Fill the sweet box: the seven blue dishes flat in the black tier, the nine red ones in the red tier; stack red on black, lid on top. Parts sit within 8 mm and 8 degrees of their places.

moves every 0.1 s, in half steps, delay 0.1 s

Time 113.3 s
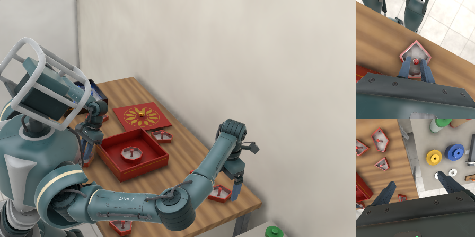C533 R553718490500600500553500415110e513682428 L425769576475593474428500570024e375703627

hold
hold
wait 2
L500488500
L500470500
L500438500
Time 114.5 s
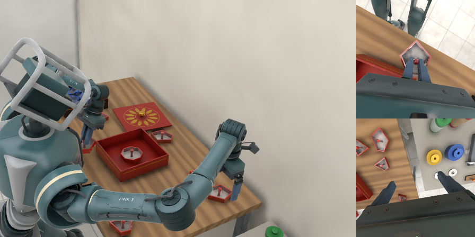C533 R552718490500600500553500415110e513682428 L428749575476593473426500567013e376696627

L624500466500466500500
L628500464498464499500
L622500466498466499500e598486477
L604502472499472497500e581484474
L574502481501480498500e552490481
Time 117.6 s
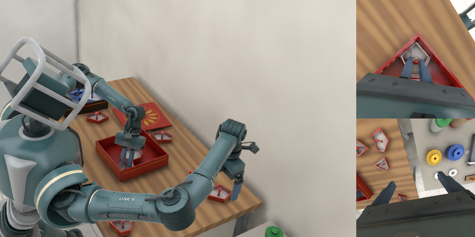C533 R553718490500600500553500415110e513682428 L470766563488593466406500533022e414699621

hold
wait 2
L498484499
L498468499
L501458498e497474498
L501456491500498500500
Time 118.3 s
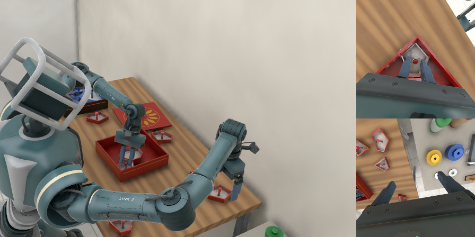C533 R553718490500600500553500415110e513682428 L470762563488593466406500533026e414697621

L504472464503492499500
L504490434506484499500
L507498400506476499500
L509500379508470498500e572468451
L509502368508468498500e585458431
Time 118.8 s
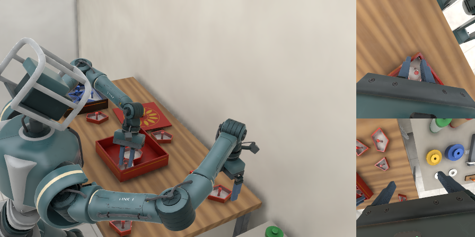C533 R553718490500600500553500415110e513682428 L471756549493595468402500522026e420691617

L509502368508466498500
L510500366509466501500
L510498366509466501500
L508500372507466500500
L508500381507468500500
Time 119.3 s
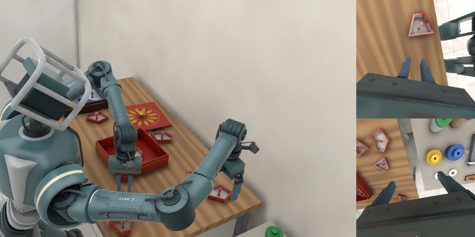C533 R553718490500600500553500415110e513682428 L473756513501597476400499492026e444680592

L508500410504476500500
L505502444504486500500
L503506476e508494469
L500514493500498500500e503498488
L500520500
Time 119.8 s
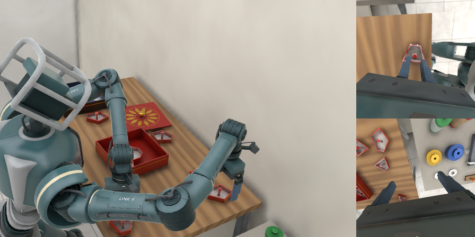C533 R553718490500600500553500415110e513682428 L475757492505598482404500474026e453677570

L501520503
L502512501
hold
hold
hold
L500506500
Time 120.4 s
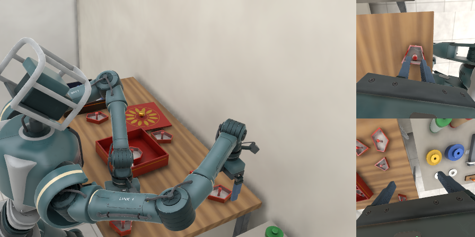C533 R553718490500600500553500415110e513682428 L475761492505598482404500473026e453678569

L501514498
L502528497
L502536497
L501530498
L502518501
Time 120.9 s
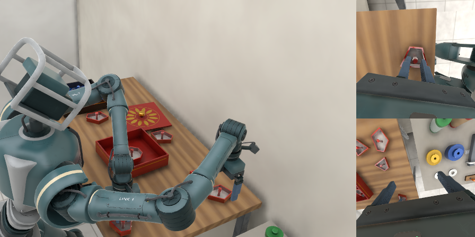C533 R553718490500600500553500415110e513682428 L475767492504598482404499473026e455681568

L500508500
hold
L500500500
L500500500498500499474
hold
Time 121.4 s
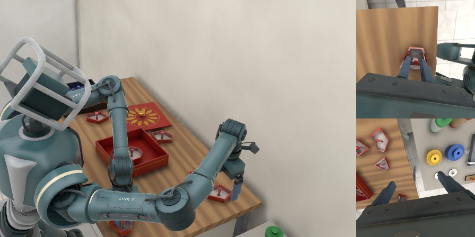C533 R553718490500600500553500415110e513682428 L475769492505598482404500473024e455682567

hold
hold
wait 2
L500486504502498501500
L497466515502492501500
L492434542500474500500
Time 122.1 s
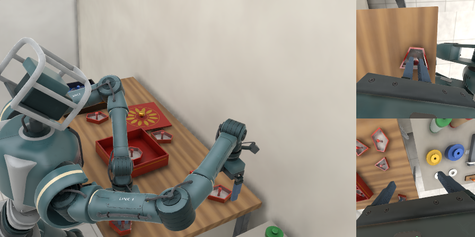C533 R553718490500600500553500415110e513682428 L475768492505598482404500473013e455681568

L486408574498454499500
L480414606500436500500
L475434624500426500500e405428584
L474464633502420501500
L474488633502418501500
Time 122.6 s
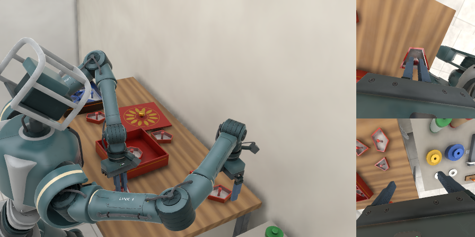C533 R553718490500600500553500415110e513682428 L471748514513598485426500433013e438664586

L474500636500418500500
L472502636500418500500
L473502635502420501500e406488549
L474500633502420501500e407492540
L472500629502422501500e410506540
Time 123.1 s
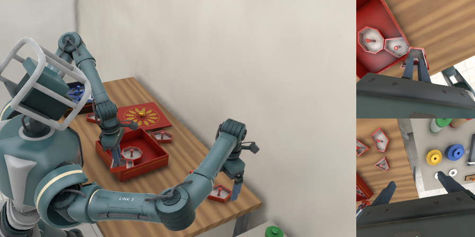C533 R552718490500600500553500415110e513682428 L464747550520598498493499400013e412658604

L474500614502432501500e425530547
L481502581502452501500e449536539
L490504546502474501500e475528524
L497510519502488501500e496522514
L500516507e505520510
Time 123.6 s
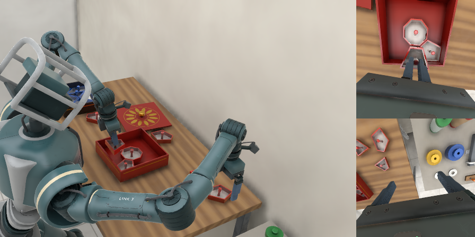C533 R553718490500600500553500415110e513682428 L458747575518598508544500410013e394664615

L501520503e508520510
L500520500e510520511
L501512498
hold
L500500500
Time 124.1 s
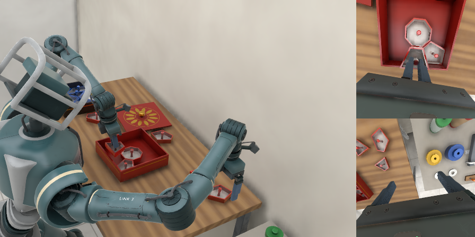C533 R553718490500600500553500415110e513682428 L458751576517598509545500411013e396669617

hold
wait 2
L499500497
L499504494
L498510492501502498500
L499522494
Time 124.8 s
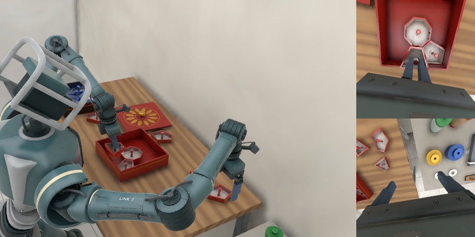C533 R553718490500600500553500415110e513682428 L458752575517598509545500411013e396669617

L499534497e516524508
L498540499e517538514
L500542500e517534511
L500536500
L501528498
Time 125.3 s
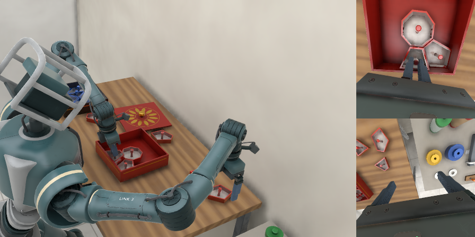C533 R553718490500600500553500415110e513682428 L458762575518598509545500411013e401675619

L500518496
L500510496
L499506497
L501504498e502512504
L500502500e500512504
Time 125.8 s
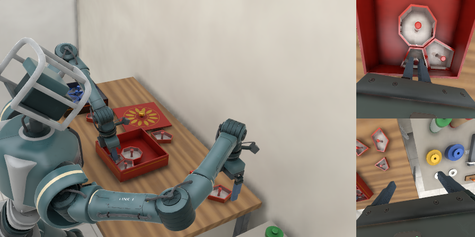C533 R553718490500600500553500415110e513682428 L458766574518598509545500411013e403678619

Le499506502
L500500500
hold
L500500500500500500513
hold
hold
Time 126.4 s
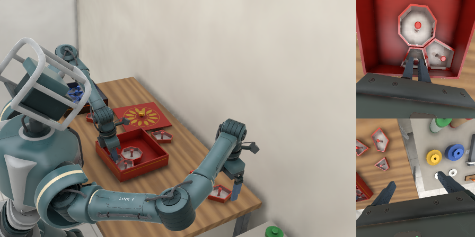C533 R553718490500600500553500415110e513682428 L458766574518598509545500411017e403679620

hold
hold
hold
R500492500500502500460 L500486500
R501484506500506500460 L499468502
R503484518499520502460 L496436514499500502500
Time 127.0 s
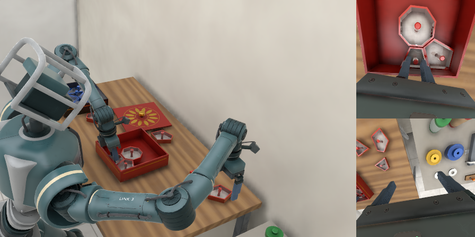C533 R553717490500600500552500414110e513682428 L458764574518598509545500411026e403679620

R507490530498536503500 L494408532498500506500
R510496544498554506500 L487394568496500509500
R512500555498566506500 L480398601495500511500
R512500562499572509460 L475422624491500513500e414518509
R514500564500572507460 L475452631492500516500e439522506
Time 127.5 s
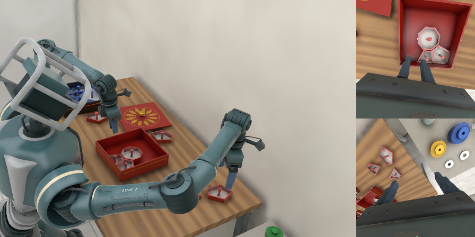C533 R555715501495600500509500400091e515679439 L455739591511599506545500411026e384676622

R515504562502572508460 L476478625493500515500e463524505
R515510562503574507460 L477494614496500514500e480522506
R515528562503572507460 L484502577498500511500e493510503
R515550565503574507466 L491504544
R517568563506572506500 L498502518
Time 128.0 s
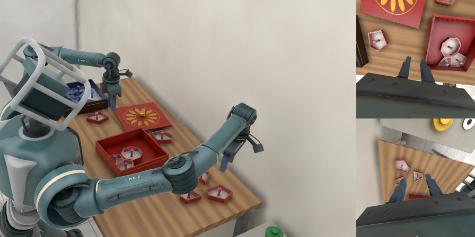C533 R559720519490599507443500418046e516679457 L449734619500600500545499410026e374681623

R517580563507572504500
R517584559505568503500
R515584555505560503500e501530524
R511584538504544500500
R506584520503526499500
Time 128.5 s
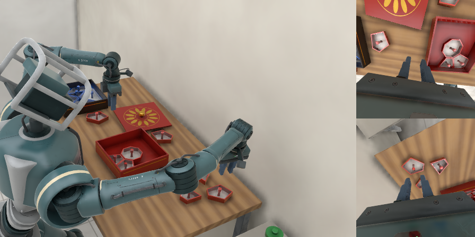C533 R563742535493598517406500466025e518689467 L449734620500600500545500411026e373682623

R503578507
R502566501
R500542500
R500522500
hold
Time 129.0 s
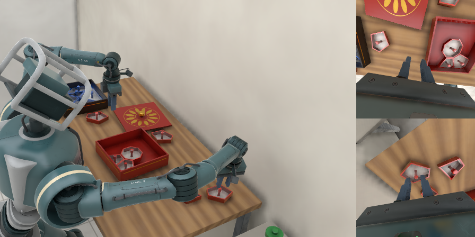C533 R563758536495598518404500472025e519697467 L449734620500600500545500411026e374682623

hold
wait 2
R499500502
R498500506500502500500
R497502512
R496506517
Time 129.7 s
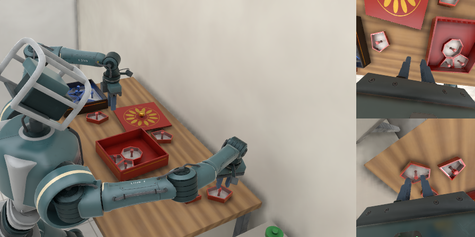C533 R563759537495598518404500473025e519697468 L449734620500600500545500411026e374682623

R495516518
R497526515
R499534509
R501532503
R500524500
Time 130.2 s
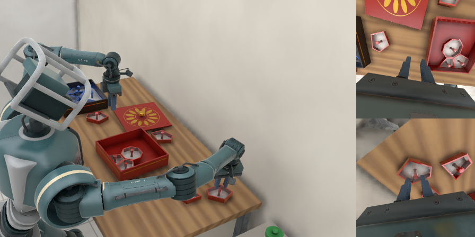C533 R562764541495598518404500473025e519700472 L449734620500600500545500411026e374682623

R500514500
hold
hold
R500500500502500501474
hold
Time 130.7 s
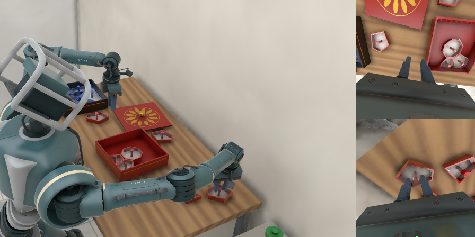C533 R562768541495598518404500473025e519702472 L449734620500600500545500411026e374682623

hold
hold
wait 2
R500488500
R498470499
R497438501
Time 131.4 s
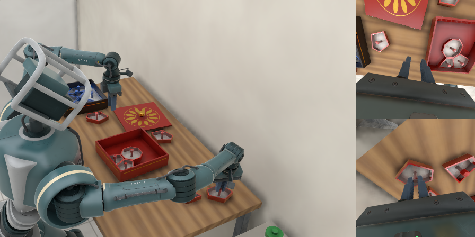C533 R562767541494598519404500473013e519702472 L449734620500600500545500411026e374682623

R492412505
R469408518500504500500
R444424535500508500500
R417454551500510500500
R397480564500512500500e489464514
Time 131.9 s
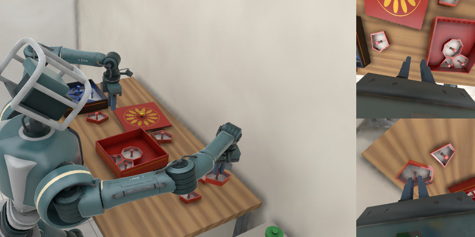C533 R556747544495598519403500476013e518691470 L449734620500600500545500411026e374682623

R390496567500514500500e485468526
R389498569500514500500
R386500570502514501500
R389498569502514501500
R389498569500514500500
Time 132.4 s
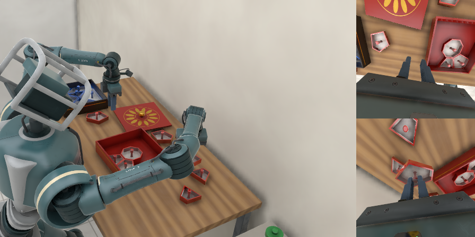C533 R526745562498598519401501489013e514683477 L449734620500600500545500411026e374682623

R393498567500514500500
R400500559502512501500
R415500550502510501500
R445500534499508502500e472490537
R476500515
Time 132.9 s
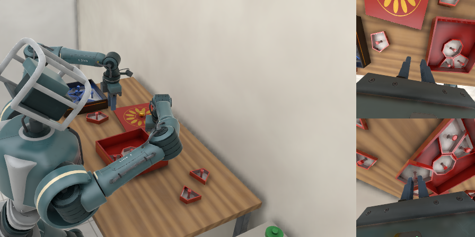C533 R498745579501598520400501500013e504680493 L449734620500600501545500411026e374682623

R492508505
R499518502
R500520500
R500518500
R501510498
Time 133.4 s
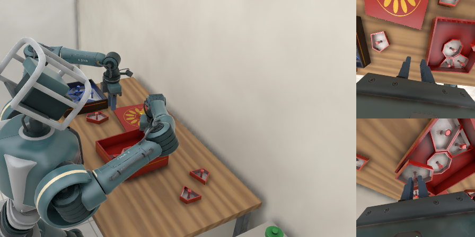C533 R495748581500598519400500502013e502681497 L449735620500600500545500411026e374681623

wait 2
R500500500
hold
R502500501
R502500504
R504504505
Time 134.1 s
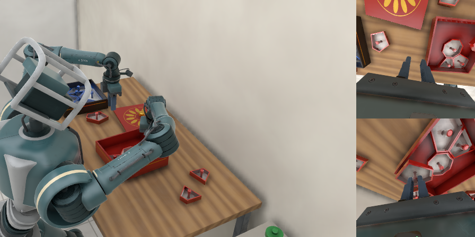C533 R495749581500598519400500502013e503681497 L449734620500600500545500411026e374681623

R506510506
R504524505
R502536504
R502544501501500498500
R502546501
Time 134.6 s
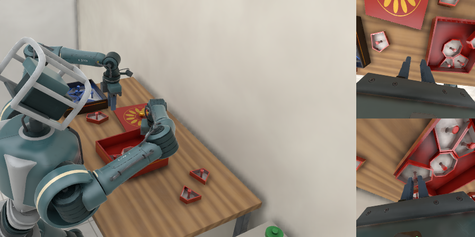C533 R496755582500598519400500502013e503684498 L449734620500600500545500411026e374681623

R500540500
R500530500
R501518498
R503512499
R503506499
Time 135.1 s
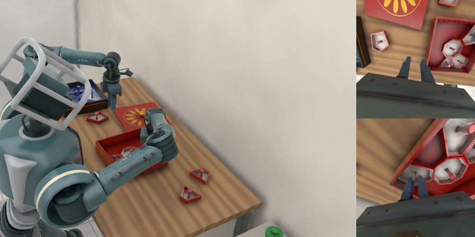C533 R496764582501598519400501502013e503689499 L449734620500600500545500411026e374681623

R503504499
hold
hold
R502500501500500500513
hold
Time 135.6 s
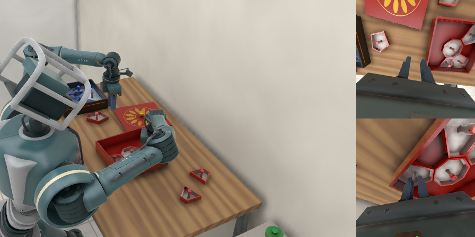C533 R496765582501598520400500502013e504690499 L449734620500600500545500411026e374681623

hold
R498500499
hold
hold
R500488500
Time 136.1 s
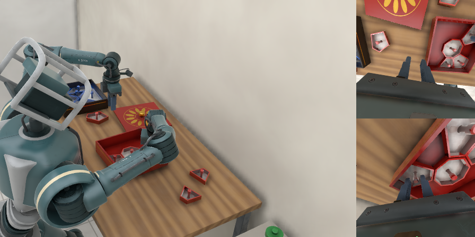C533 R496765582501598520400500502026e504690499 L449734620500600500545500411026e374681623

R500474500
R508460498500504500500
R520456491500510500500
R551470480500520500500
R579490470499532502500
